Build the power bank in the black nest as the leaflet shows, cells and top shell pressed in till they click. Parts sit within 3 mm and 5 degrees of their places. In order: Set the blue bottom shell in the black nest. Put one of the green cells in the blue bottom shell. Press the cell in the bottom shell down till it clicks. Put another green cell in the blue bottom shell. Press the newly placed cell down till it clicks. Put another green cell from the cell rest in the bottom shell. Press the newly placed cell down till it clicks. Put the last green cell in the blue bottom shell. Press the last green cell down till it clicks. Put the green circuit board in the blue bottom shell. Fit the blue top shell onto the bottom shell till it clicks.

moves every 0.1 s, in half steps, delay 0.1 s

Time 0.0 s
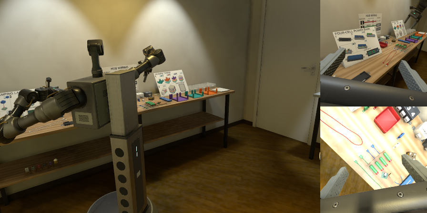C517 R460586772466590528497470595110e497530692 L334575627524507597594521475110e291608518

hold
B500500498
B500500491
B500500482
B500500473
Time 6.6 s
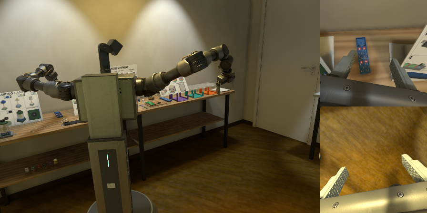C517 R610586619511590542586470542110e552530553 L264604731479579558595502532070e266562635

L453596512488466492500
L471596507490468492500
L487586504491474494500
L494566501493480495500
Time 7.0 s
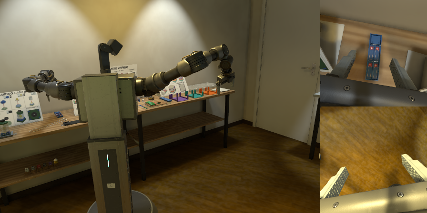C517 R610586619511590542586470542110e552530553 L254624733472585545585500553070e270568643

L500536500
hold
L500500500500500500500
hold
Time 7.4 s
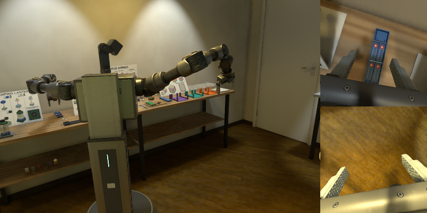C517 R610586619511590542586470542110e552530553 L254630733470586541581500558070e271569645

L500500500
L500504502
L502520512
L505540526
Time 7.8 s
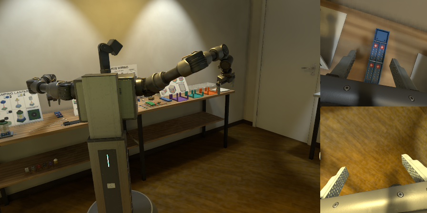C517 R610586619511590542586470542110e552530553 L254632734470586541581500558070e272570646

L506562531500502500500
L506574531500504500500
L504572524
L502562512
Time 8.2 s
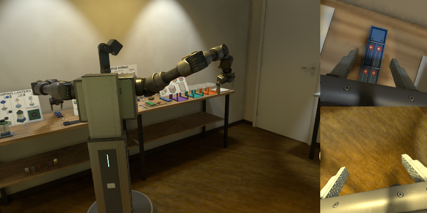C517 R610586619511590542586470542110e552530553 L255646740471587541582500557070e276576651

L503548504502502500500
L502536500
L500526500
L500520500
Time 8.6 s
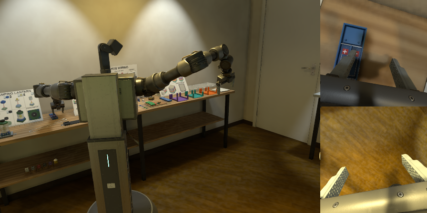C517 R610586619511590542586470542110e552530553 L255654741472586542583500556070e277581652

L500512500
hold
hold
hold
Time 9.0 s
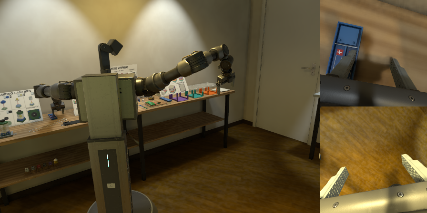C517 R610586619511590542586470542110e552530553 L255655741471586542583500556070e277582652

L500484500
L499464496
L492440477500498500500
L483430452
L479424439500498500500e459460442
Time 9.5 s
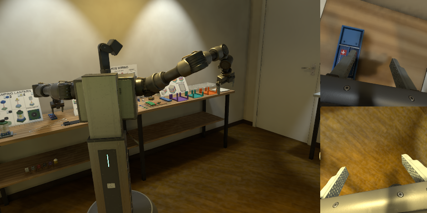C517 R610586619511590542586470542110e552530553 L254647738471586542582500557070e273576647

L476426437e463456442
L480440447e471468450
L487454460498498500500
L494474479
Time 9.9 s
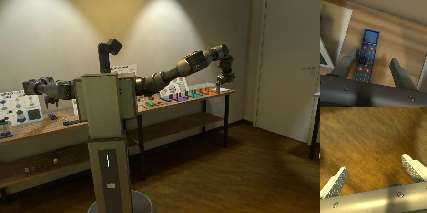C517 R610586619512590542586470542110e552530553 L250633726471586542582500557070e266570636

hold
hold
hold
hold
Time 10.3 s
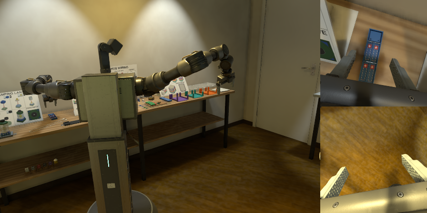C517 R610586619511590542586470542110e552530553 L250631724470586541581501558070e266569636

L495528507
L490560514502500498500
L489584516
L490588514
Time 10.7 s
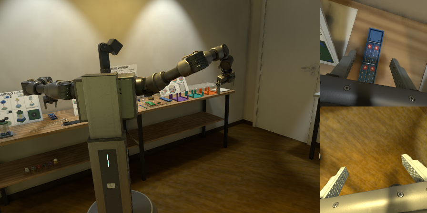C517 R610586619511590542586470542110e552530553 L248639726471586541581500558070e267574637

L495574507
L498556502
L500538500
L500526500
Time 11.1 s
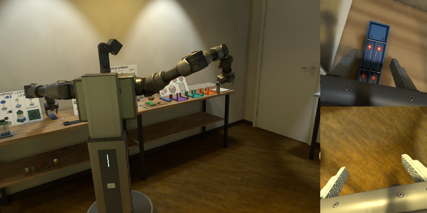C517 R610586619511590542586470542110e552530553 L248653728471586541581500558070e268579639

L500514500
hold
hold
hold
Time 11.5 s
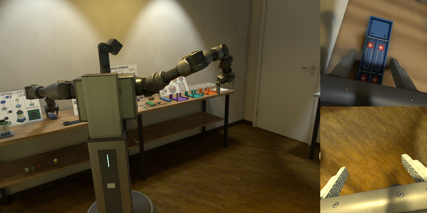C517 R610586619511590542586470542110e552530553 L248656728471586541581500558070e268580639

hold
L500500500
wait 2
L500500500500500500460
L500500502500500500460
L500500502500500500460
L500500500500500500460
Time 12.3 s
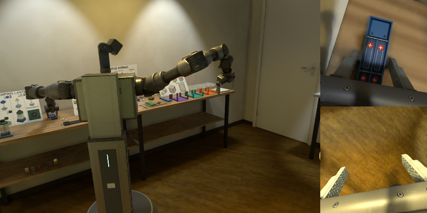C517 R610586619511590542586470542110e552530553 L248656728471586541581499558049e268580639

L500498500500500500460
L500498500500500500490
L500488500500500500490
L500472500500500500490
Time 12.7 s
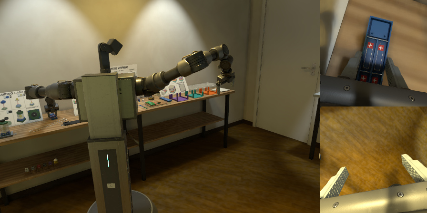C517 R610586619512590542586470542110e552530553 L248655728471586541581500558048e268580639

L502456500500508500500
L506446497500522500500
L511444494500532500500
L518448489500536500500
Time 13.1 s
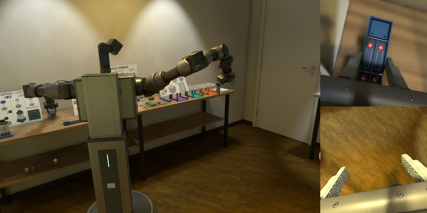C517 R610586619511590542586470542110e552530553 L249644727477586545589500547048e266575635

L525454481500538500500
L530460474500538500500
L537470467500538498500
L540480462500538498500
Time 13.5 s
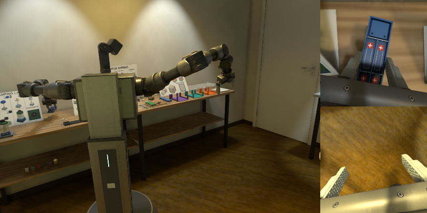C517 R610586619512590542586470542110e552530553 L255636722489586550598500521048e262572627

L542486462500538500500
L544490462500538500500
L546492461500538498500
L546494461500536498500
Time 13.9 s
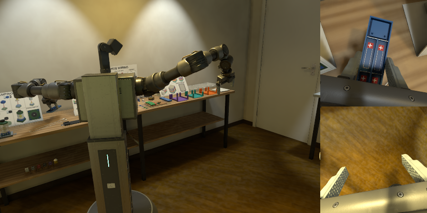C517 R610586619512590542586470542110e552530553 L264634714503586551600500493048e259571618

L548494463500538500500
L550496463498538500500
L551496466498538498500
L551496468500538498500
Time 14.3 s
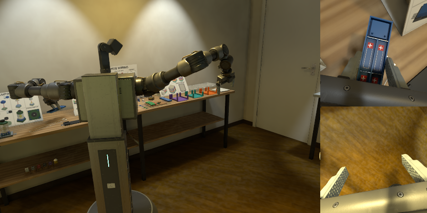C517 R610586619512590542586470542110e552530553 L275632706517586548594500467048e258571613

L554496474500536500500
L555496480500536500500
L559496489500538500500
L560496497500538498500e504494524
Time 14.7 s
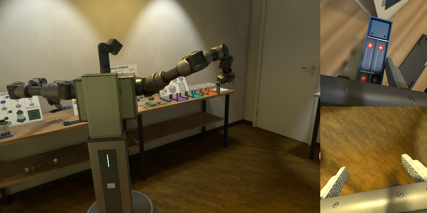C517 R610586619512590542586470542110e552530553 L286632702529586542582501443048e258571613

L558494506500536500500e508488533
L557492512500538500500e510492545
L555496514500536500500
L551504515500534500500
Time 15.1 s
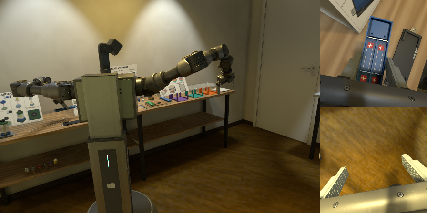C517 R610586619512590542586470542110e552530553 L298631704539586532564500423048e260569621

L538506509500526500500
L517502505500514500500
hold
hold
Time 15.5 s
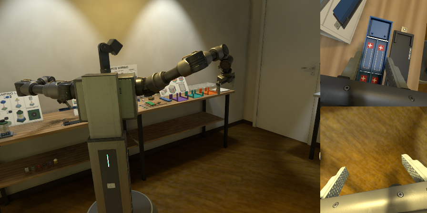C517 R610586619511590542586470542110e552530553 L303631706542586527553501415048e262569626

hold
L500500500
L504500497
L517504483500500502500
L534510463503500504500
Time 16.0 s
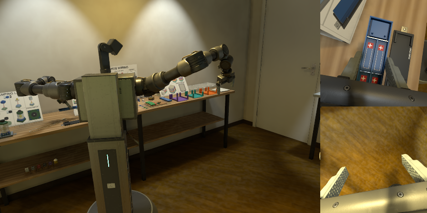C517 R610586619511590542586470542110e552530553 L304631705542586528554501416048e262570625

L549518446505500507500
L558528439507500507500
L556540441507500507500
L550550448507500507500
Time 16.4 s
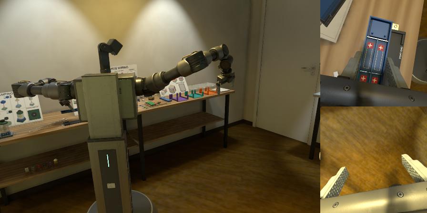C517 R610586619511590542586470542110e552530553 L314636694538587531554507416048e259572618

L534554463505500507500
L518550478505500505500
L508542490
L502534498502500502500
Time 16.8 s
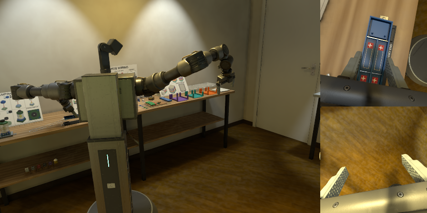C517 R610586619511590542586470542110e552530553 L321647688533588535553513416048e259575617

L498522500
L500514500
L504508501
L507504503
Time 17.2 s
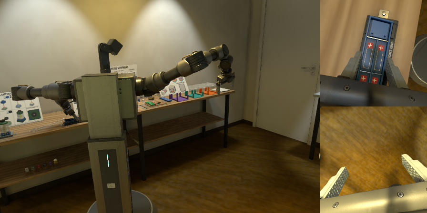C517 R610586619511590542586470542110e552530553 L321651688533588535553513416048e259577617

L505504503503502495500
L505504503505502493500
L508502499503500493500
R502502498 L509500496499500494500
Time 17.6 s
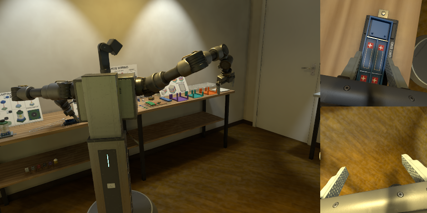C517 R610586619512590542586470542110e552530553 L321653688536586537553514416048e259577616

L508502499488500492500
L506506501481500485500
L504508501483500487500
R502500502 L503508504491500494500
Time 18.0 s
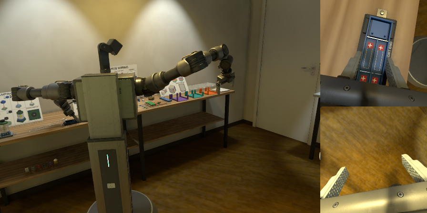C517 R610586619512590542586470542110e552530553 L321653687542586529554502416048e260578618

hold
hold
L500502502
R498500502
hold
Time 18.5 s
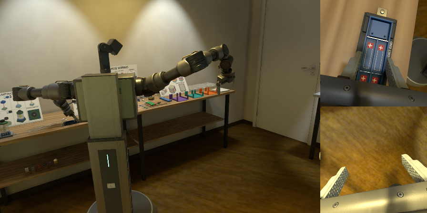C517 R610586619511590542586470542110e552530553 L321654687543586527554500416048e260578618

R500500502 L502502502500500500522
hold
hold
hold
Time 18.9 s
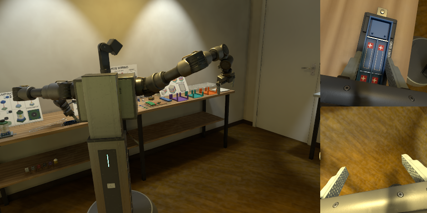C517 R610586619512590542586470542110e552530553 L321654687543586527554500416061e260578619

L500500500
hold
L500496500
L500478500
L500456500500498500500
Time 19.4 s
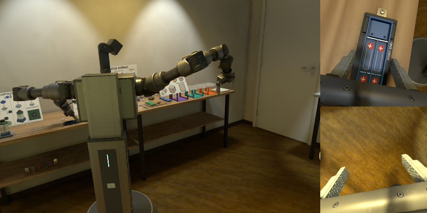C517 R610586619512590542586470542110e552530553 L322654687543586527554499416070e260577618

L505430503500488500500e495472497
L514414508500478500500
L539416515500472502500
L561436522498472502500
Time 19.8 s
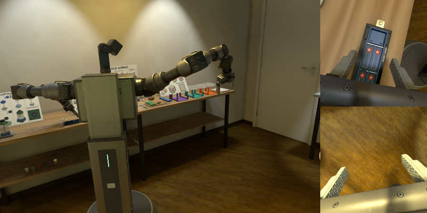C517 R610586619512590542586470542110e552530553 L323639689540586532563500422070e260572619

L548466520498482500500
L518490509
hold
hold
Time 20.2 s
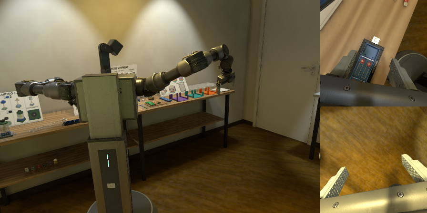C517 R610586620511590542586470542110e552530553 L331632692535587535571500429070e262570626

hold
L502500502
R502500500e500496498 L502498502e500496500
R500490498e500488498 L500490500e500488500
